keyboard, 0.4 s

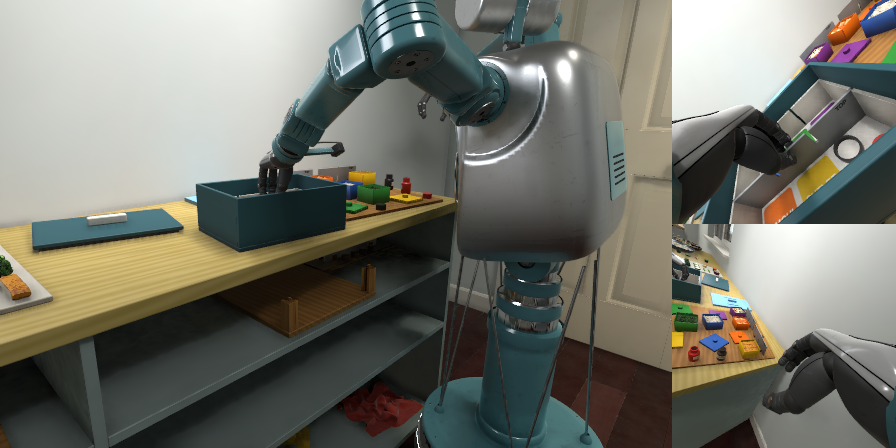R 344 26 1552, -17 95 -28, -98 -15 11, 48, tips 15 15 124, 21 78 126, 4 78 125. L -132 205 905, -13 98 12, 61 18 -78, 1, tips 15 -40 124, 23 -57 125, 6 -56 126. Base. Camera 1068, 1 27 96, 100 -2 0

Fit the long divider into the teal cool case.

L> r17 z15 thumb 0 10 0 index 0 -8 0 middle 0 -8 0
